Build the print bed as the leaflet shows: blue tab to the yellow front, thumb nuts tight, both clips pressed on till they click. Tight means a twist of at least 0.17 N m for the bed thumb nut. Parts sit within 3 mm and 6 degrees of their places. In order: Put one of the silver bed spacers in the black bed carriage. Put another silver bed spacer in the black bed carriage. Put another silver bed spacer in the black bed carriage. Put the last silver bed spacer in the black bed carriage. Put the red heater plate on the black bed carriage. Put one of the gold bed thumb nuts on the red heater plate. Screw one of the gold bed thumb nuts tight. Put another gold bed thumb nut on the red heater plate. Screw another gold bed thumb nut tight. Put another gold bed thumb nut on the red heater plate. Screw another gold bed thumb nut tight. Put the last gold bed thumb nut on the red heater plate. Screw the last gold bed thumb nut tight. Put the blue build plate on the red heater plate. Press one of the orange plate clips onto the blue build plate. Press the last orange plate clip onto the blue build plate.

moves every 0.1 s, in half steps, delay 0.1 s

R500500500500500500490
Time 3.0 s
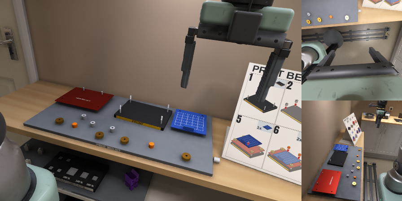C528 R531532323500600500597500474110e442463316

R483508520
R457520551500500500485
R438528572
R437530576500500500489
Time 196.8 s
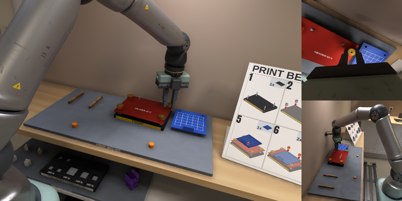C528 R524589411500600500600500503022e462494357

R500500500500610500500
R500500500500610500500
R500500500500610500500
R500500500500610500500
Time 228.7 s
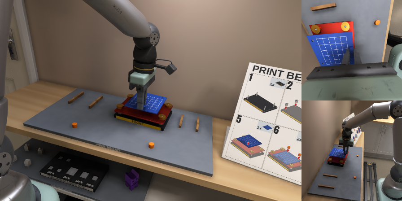C528 R498583393500600499468499405011e437481342

R497498503
hold
R500500500
hold
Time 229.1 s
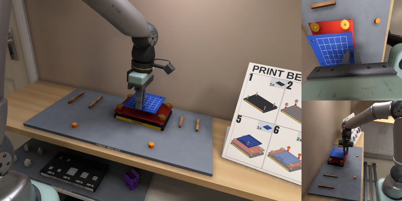C528 R497583393500600499468499405011e437481342

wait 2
R500502500
R500506500
R500508500501502502500
R500508500
R502510499
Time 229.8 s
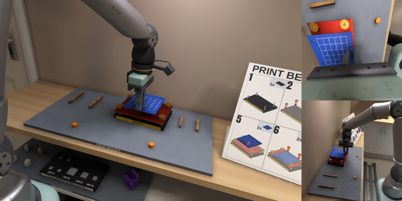C528 R497584393500600500467499406011e437481343

R500510500
R500510500
R499510498
R500510500
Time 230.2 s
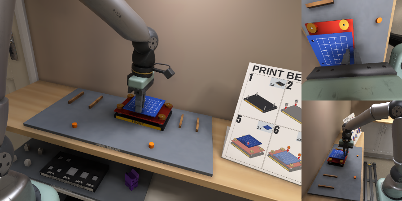C528 R498587393500600500467500406011e438481344

R498510501
R500508500
R500508500
R501508502
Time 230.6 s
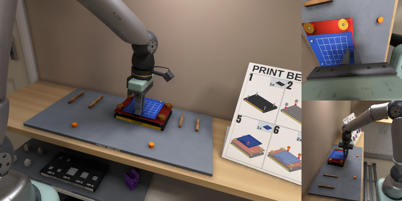C528 R497589393500600500467499406011e438482345

hold
R500500500
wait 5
R500500500500500500519
hold
